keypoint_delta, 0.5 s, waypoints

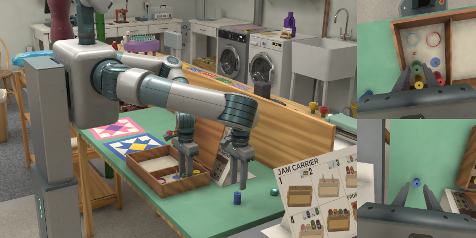R 230 824 1551, 0 100 0, -50 0 87, 47. L 26 869 1698, -1 100 1, -51 -1 86, 43. Base. Camera 913, 0 34 94, 100 0 0

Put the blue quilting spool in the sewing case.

R501499503499500500498500499 L488450528501499501501499501 B500500500
